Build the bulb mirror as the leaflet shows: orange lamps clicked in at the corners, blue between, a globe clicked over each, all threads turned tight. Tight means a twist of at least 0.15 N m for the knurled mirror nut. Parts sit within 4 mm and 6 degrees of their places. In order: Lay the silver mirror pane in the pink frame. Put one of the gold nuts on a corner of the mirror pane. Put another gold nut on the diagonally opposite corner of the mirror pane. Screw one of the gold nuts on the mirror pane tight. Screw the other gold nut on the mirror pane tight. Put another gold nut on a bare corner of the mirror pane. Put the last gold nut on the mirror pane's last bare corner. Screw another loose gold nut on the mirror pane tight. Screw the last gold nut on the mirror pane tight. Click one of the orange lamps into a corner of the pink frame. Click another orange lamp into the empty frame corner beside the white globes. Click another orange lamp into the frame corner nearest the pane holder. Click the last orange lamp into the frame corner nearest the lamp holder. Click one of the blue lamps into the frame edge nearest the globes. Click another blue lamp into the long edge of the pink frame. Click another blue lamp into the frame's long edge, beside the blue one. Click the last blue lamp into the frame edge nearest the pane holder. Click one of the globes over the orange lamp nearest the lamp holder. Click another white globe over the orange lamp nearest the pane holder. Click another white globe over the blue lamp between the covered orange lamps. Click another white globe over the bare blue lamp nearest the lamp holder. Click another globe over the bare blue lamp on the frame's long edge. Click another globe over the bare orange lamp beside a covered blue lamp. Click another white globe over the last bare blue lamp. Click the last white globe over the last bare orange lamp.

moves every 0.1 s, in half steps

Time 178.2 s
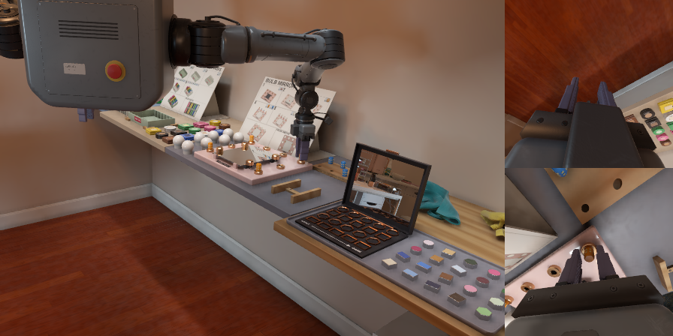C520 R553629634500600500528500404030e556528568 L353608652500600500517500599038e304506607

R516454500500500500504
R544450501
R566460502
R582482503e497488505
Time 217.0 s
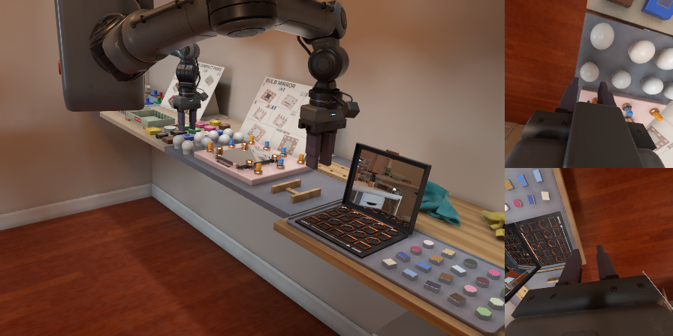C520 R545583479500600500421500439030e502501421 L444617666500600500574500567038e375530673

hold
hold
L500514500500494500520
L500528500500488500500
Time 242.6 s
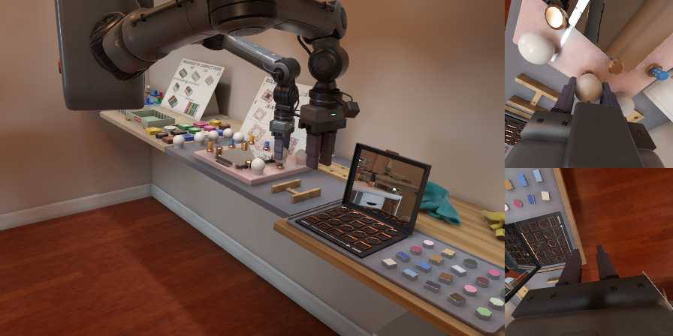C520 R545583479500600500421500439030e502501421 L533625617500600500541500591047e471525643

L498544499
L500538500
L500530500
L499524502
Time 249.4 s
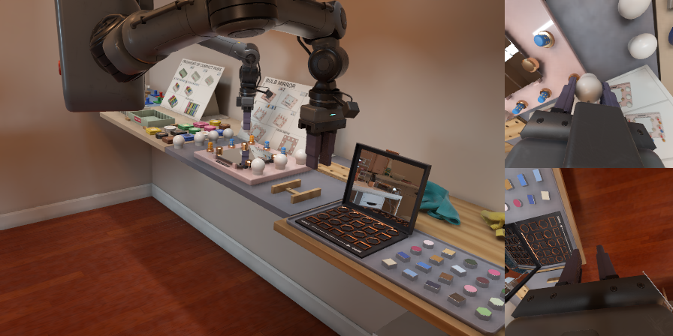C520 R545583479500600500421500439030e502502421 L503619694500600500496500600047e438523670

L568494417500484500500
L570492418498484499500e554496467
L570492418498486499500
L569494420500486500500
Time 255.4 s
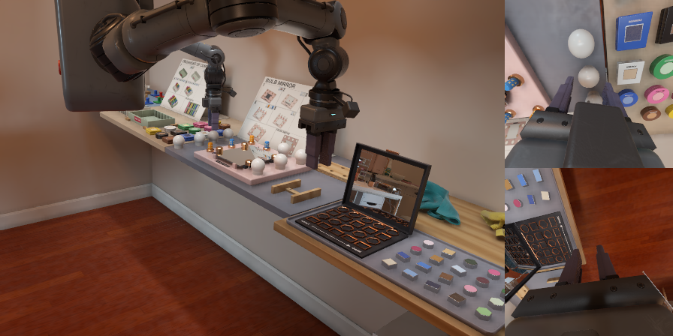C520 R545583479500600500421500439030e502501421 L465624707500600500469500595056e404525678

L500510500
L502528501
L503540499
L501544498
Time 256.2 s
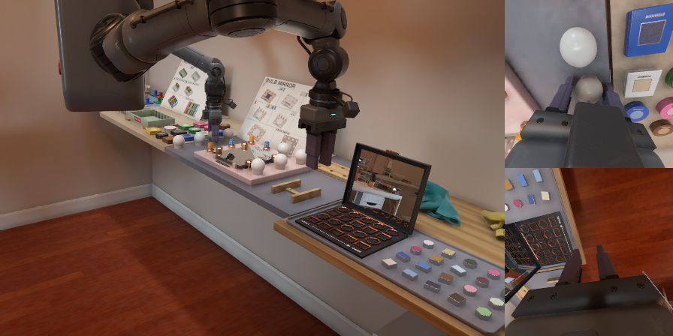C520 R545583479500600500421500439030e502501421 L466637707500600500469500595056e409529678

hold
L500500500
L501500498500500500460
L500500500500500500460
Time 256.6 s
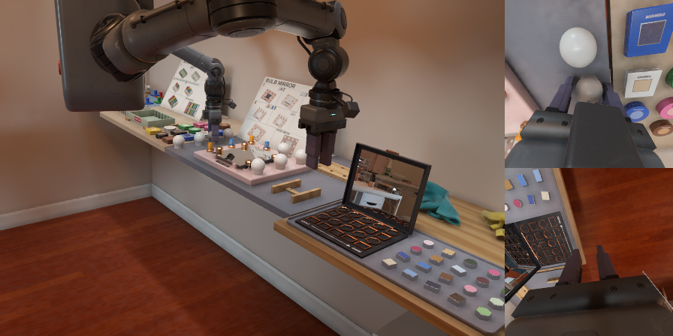C520 R545583479500600500421500439030e502501421 L466637707500600500469500595056e409529678

L500500500500500500460
hold
L500500500500500500460
L500500500500500500490
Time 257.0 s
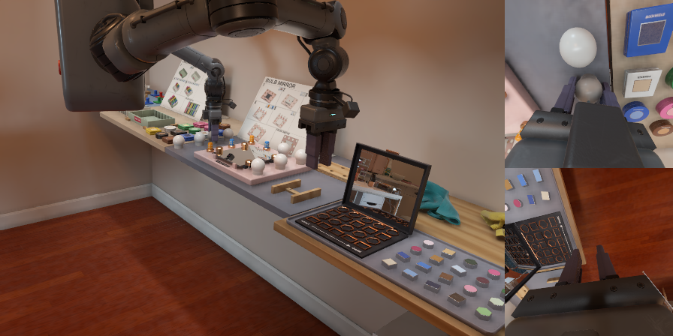C520 R545583479500600500421500439030e502502421 L465637707500600500469500595046e409529678

L503488499500500500490
L504466498500500500490e493482503
L519452488
L544448473
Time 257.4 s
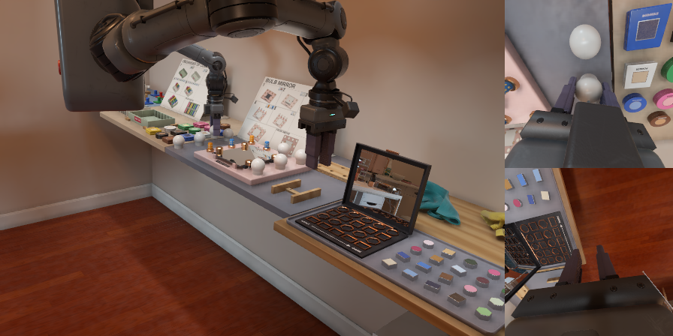C520 R544583479500600500421500439030e502502421 L467630706501600500469500595046e408526678

L565458457
L576472450
L580482448
L581484446
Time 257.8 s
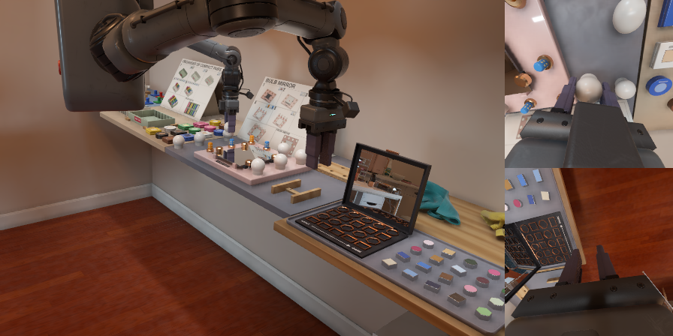C520 R545583479500600500421500439030e502501421 L483623695500600500469500595046e419524676

L583484447
L583486447
L581486446
L581484446e571490470
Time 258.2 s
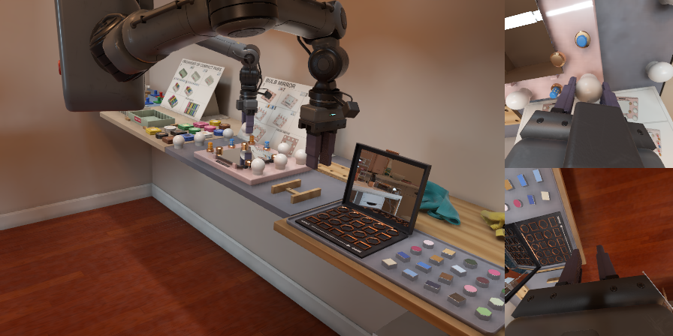C520 R545583479500600500421500439030e502501421 L502620683500600500469500595046e434523672

L580484448
L578486451
L567498458
L547510468
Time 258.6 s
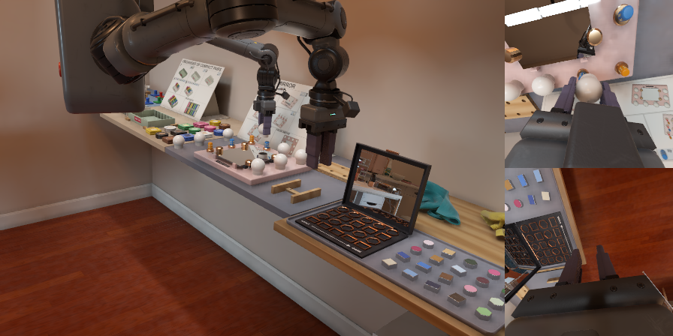C520 R545583479500600500421500439030e502502421 L520618671500600500469500595046e450523663

L527514481
hold
hold
hold
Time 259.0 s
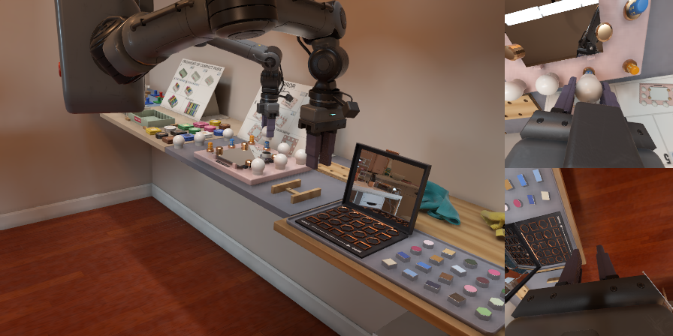C520 R545583479500600500421500439030e502502421 L522619670500600500469500595046e453524661

hold
L501522498
L501542498
L498548499
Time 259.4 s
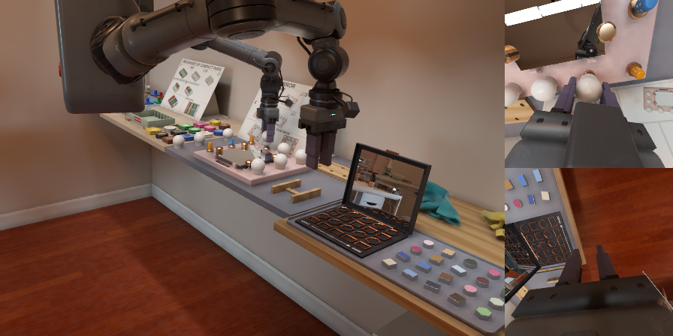C520 R545583479500600500421500439030e502502421 L522625670500600500469500595046e454527660

L500544500
L500538500
L500532500
L500524500
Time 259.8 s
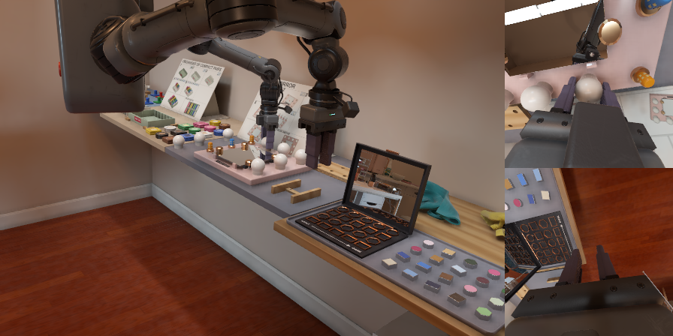C520 R545583479500600500421500439030e502502421 L522631670500600500468500595047e455531659

L498518499
L498506499
L498496499
L498494499
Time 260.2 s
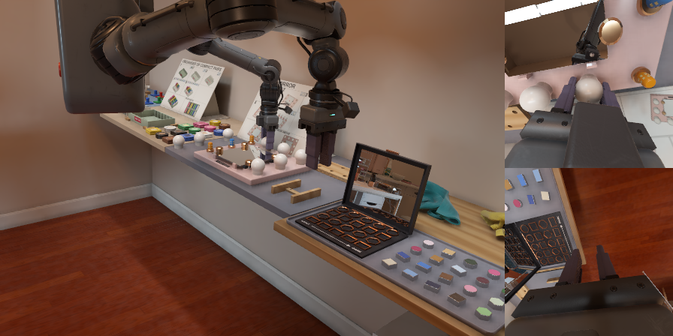C520 R545583479500600500421500439030e502502421 L522631670500600500469500595046e455531659

hold
hold
L499494497499500502510
hold
hold
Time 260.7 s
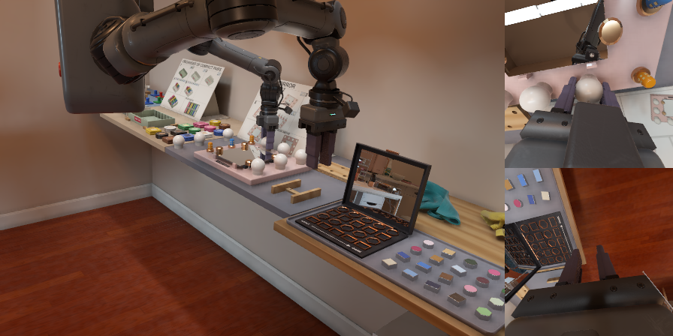C520 R545583479500600500421500439030e502502421 L522631670500600500469500595046e456531659

L498494499500502500500
hold
hold
hold
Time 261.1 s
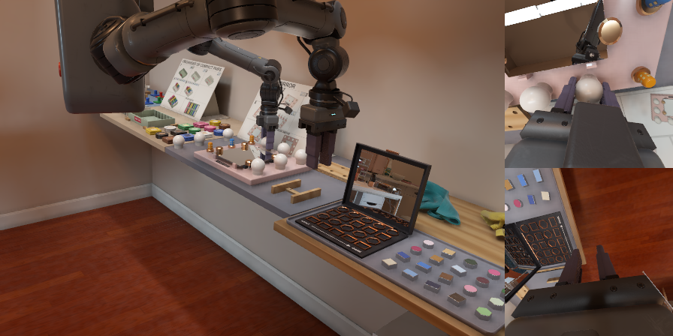C520 R545583479500600500421500439030e502502421 L522631670500600500469500595051e456531659

hold
L500494500
L500478500
L500454500
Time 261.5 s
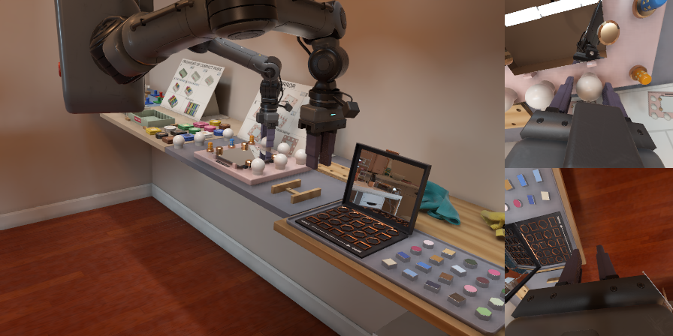C520 R545583479500600500421500439030e502502421 L522627670500600500469500595056e455529660

L497430505500502500500
L489418514500508500503
L470438535500512500500
L450466556499514502500
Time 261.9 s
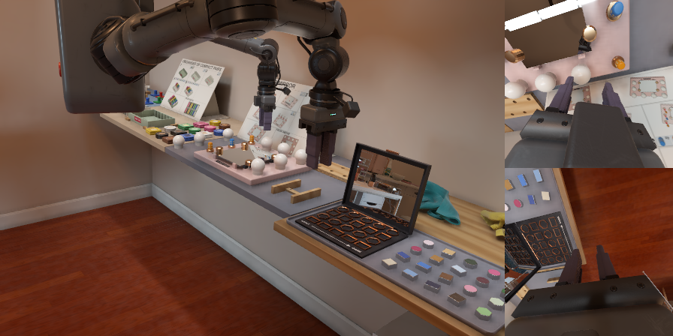C520 R545583479500600500421500439030e502502421 L517613675500600500476500597056e449521664

L439488571499514502500
L437496574500514500503
L436500576500514500500
L436500576500516500500e459492518
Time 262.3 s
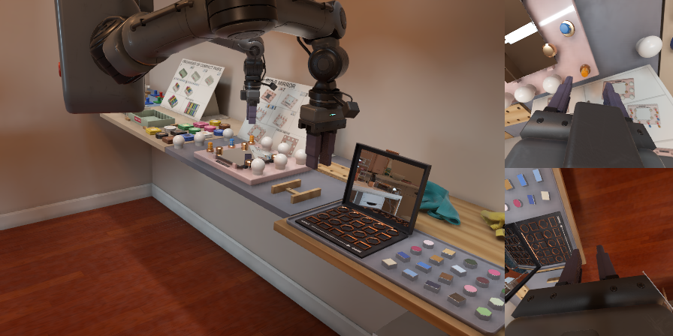C520 R545583479500600500421500439030e502502421 L503612692500600500487500599059e438520670

L436500576500516500500
L436500576502514501500
L436502576502514501500
L440506573500516500500
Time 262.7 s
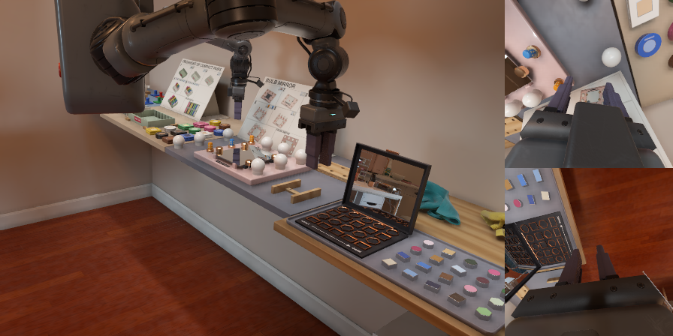C520 R545583479500600500421500439030e502502421 L491612707500600500497500600059e430519673

L444528567500516500500
L453548556500514500500
L472554532500512500500
L490548513500508500500e507534500
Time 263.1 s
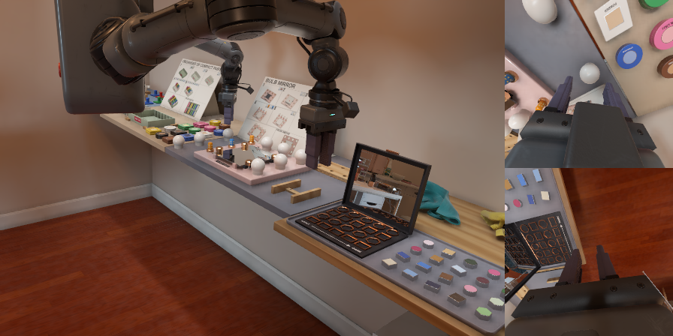C520 R544583479500600500421500439030e502502421 L481622719500600499510501600059e429524674

L498528503e503526499
hold
L501498503503500499500
hold
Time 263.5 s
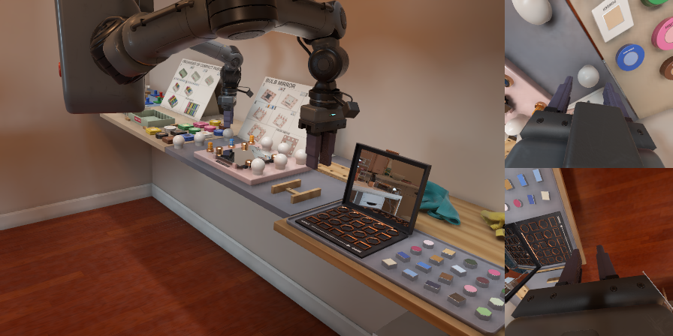C520 R545583479500600500421500439030e502502421 L481624720500600500510500599059e429527674

L501500498500500500500
L501504498
L500518500
L500536500
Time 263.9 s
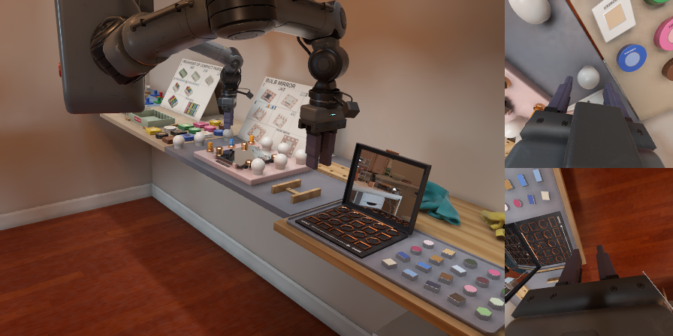C520 R545583479500600500421500439030e502502421 L481627720500600500510500599059e429528674

L499546497
L501544498
L500536500
L500526500
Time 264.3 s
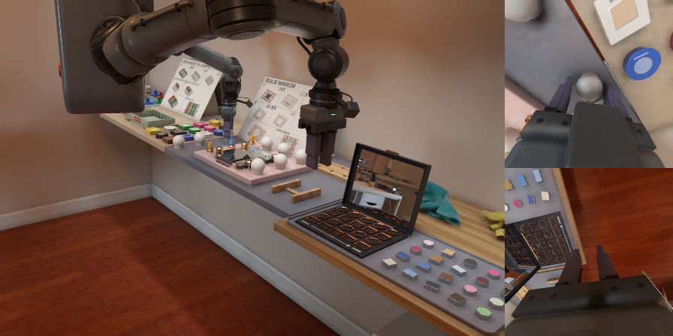C520 R545583479500600500421500439030e502502421 L481636719500600500510500599059e432534672

L500512500
hold
hold
L500500500500500500460
L500502500500500500460
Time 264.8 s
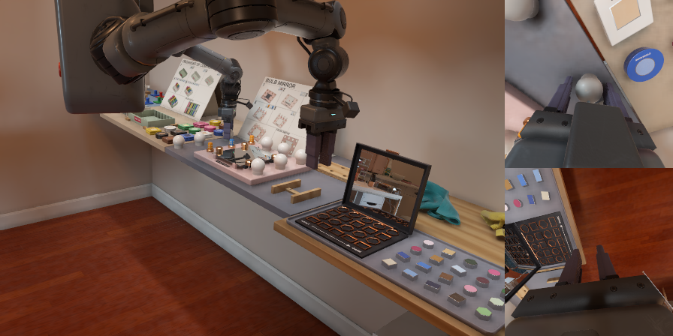C520 R545583479500600500421500439030e502502421 L481637720500600500510500599059e432534672

L500500500500500500460
hold
hold
L500500500500500500460
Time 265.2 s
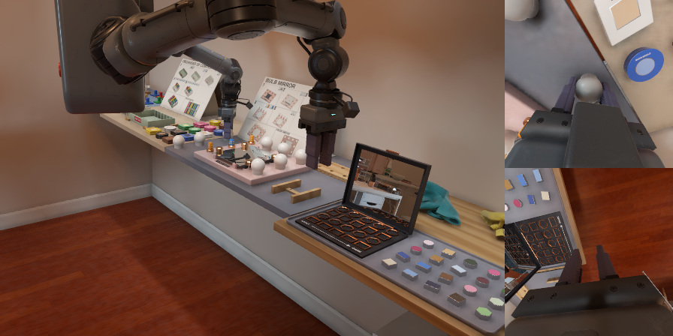C520 R545583479500600500421500439030e502502421 L481637720500600500510500599046e432534672

L500500500500500500490
L500500500500500500490
L508494491500500500490
L523484474
L538470455
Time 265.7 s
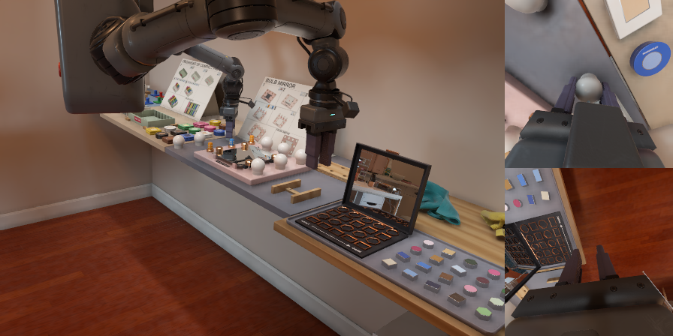C520 R545583479500600500421500439030e502502421 L484634715500600500510500599046e432533672

L552458440
L560452431
L560452427
L558454430
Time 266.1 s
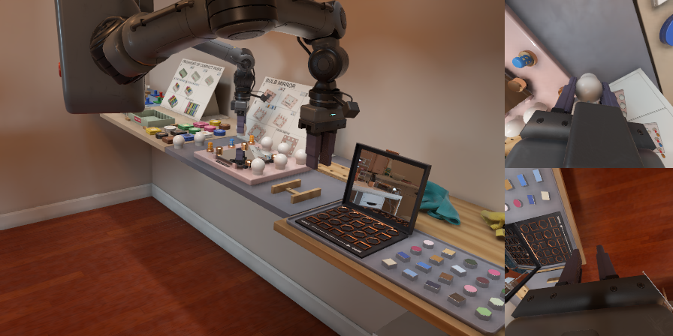C520 R545583479500600500421500439030e502502421 L495625702500600501510499599046e434527672

L554460437
L546472446
L537490454
L522502471
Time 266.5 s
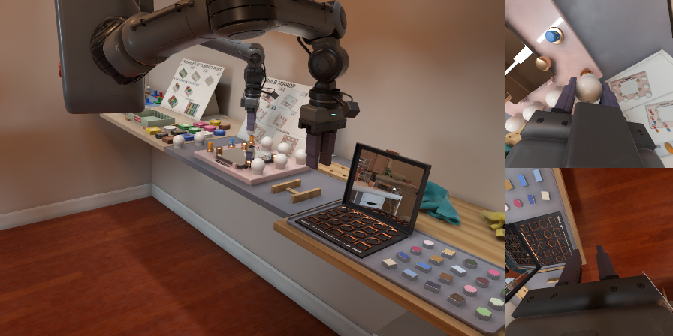C520 R545583479500600500421500439030e502502421 L506619689500600500510500599046e439525669

L510502487
hold
hold
hold
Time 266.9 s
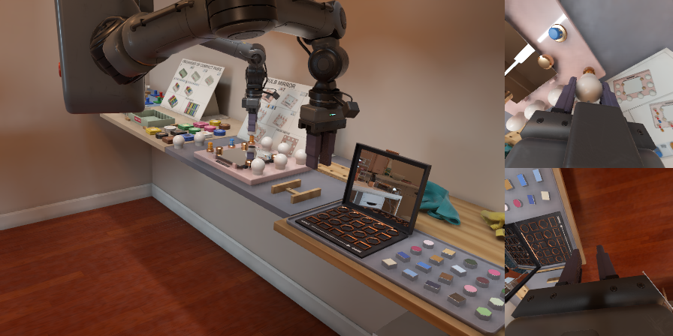C520 R545583479500600500421500439030e502502421 L507619688500600500510500599046e440525669

L499522502
L499544502
L498550499
L500544500
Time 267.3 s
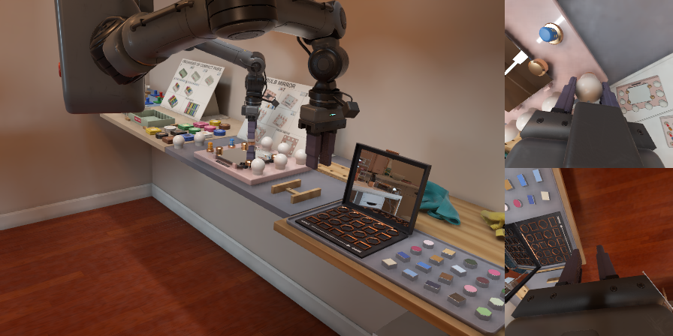C520 R545583479500600500421500439030e502502421 L507628688500600500510500599046e442529668

L499538502
L500532500
L500526500
L498524499
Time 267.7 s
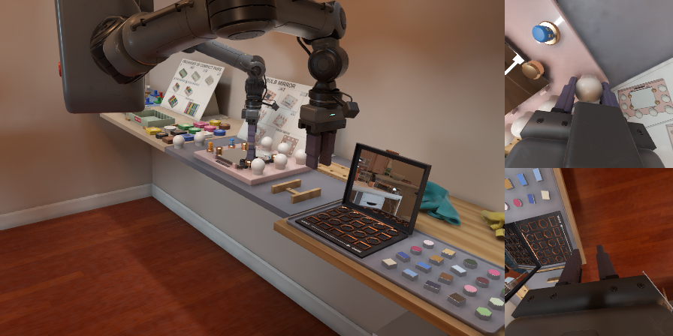C520 R545583479500600500421500439030e502502421 L507630688500600499510501599046e443531667

L498514499
L497506501
L498504499
hold
hold
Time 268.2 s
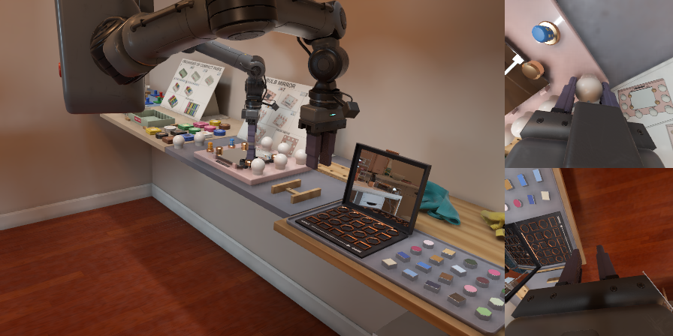C520 R545583479500600500421500439030e502502421 L507630688500600500510500599046e443531668

hold
L500500500
L500496500
hold
L500494500
hold
hold
L500494500500500500510
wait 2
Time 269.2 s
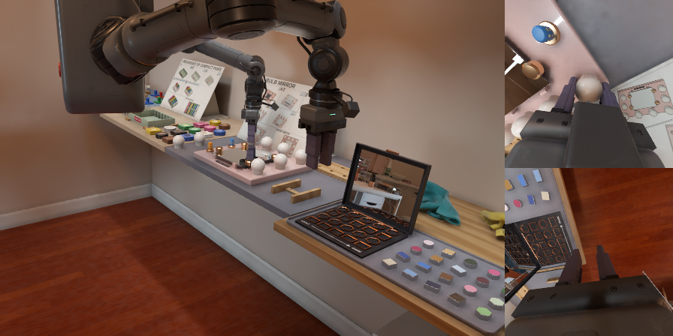C520 R545583479500600500421500439030e502502421 L507630688500600500510500599046e443531668

hold
L500496500
hold
L498488499e499486502
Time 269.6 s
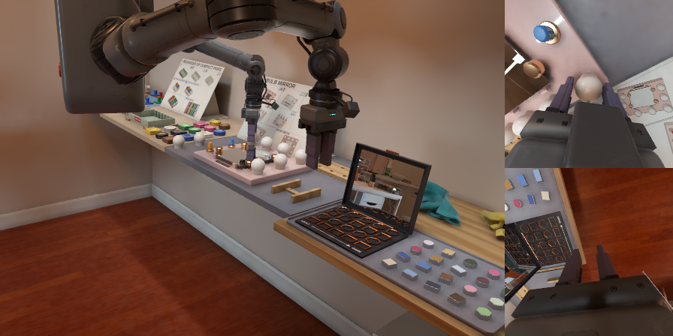C520 R545583479500600500421500439030e502502421 L507630688500600500510500599056e442530668

L500460500
L488438504
L465430507500500500503
L436446510
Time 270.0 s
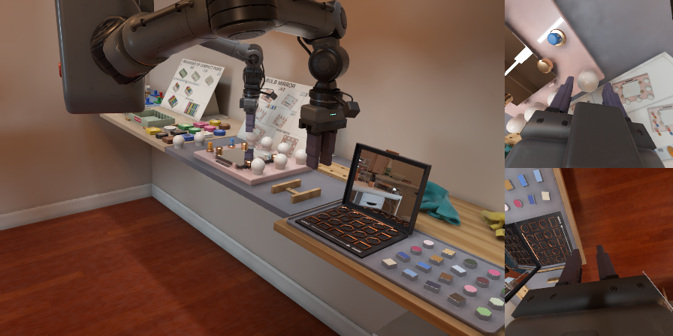C520 R545583479500600500421500439030e502502421 L505620688500600500510500599056e436523671

L411474512
L396496515
L393500515
L393500515
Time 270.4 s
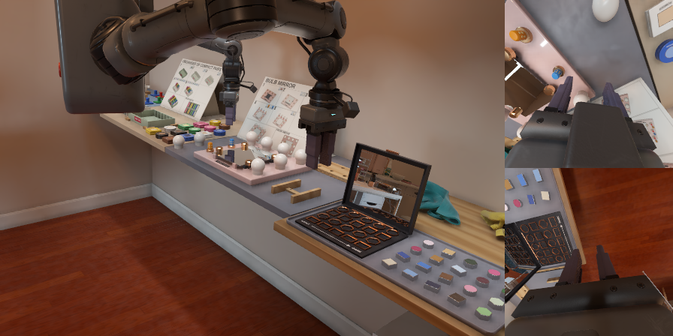C520 R545583479500600500421500439030e502502421 L481614692500600500510500599059e413523677

L395500516
L396510515
L400524515
L423538512
